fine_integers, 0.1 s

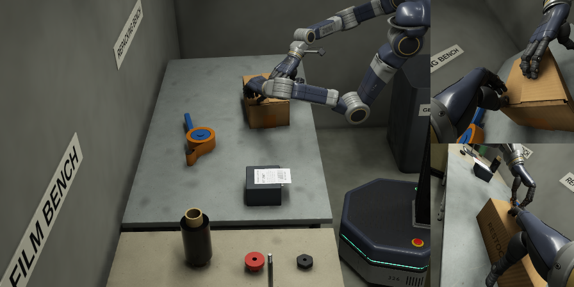R 503 77 86, 10 24 -97, 37 89 26, 96, tips 15 -37 106, 21 130 107, 5 132 107, -13 131 104, -30 123 86. L 584 217 130, 33 -34 -88, -61 64 -47, 9, tips 16 -35 124, 21 -59 125, 4 -59 126, -12 -60 122, -28 -62 109. Base. Camera 153 1926 1113, 28 -78 -56, -95 -29 -8
50269,7728,8591,5960,30046,3937,9600,1513,-3654,10612,2126,12990,10658,458,13213,10700,-1274,13107,10415,-3008,12302,8586,58440,21664,12979,-10728,26689,-6712,904,1564,-3517,12450,2109,-5919,12521,408,-5924,12563,-1247,-6012,12174,-2773,-6182,10944,0,0,0

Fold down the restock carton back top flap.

50362,7683,8310,6031,30135,3698,9600,1523,-3669,10600,2122,12945,10723,231,12876,10921,-1301,13076,10433,-3011,12440,8392,58522,21686,12097,-10750,26783,-6663,2515,1329,-1952,12698,2112,-5896,12537,410,-5946,12615,-1250,-6041,12180,-2768,-6179,10945,-2,-6,-1
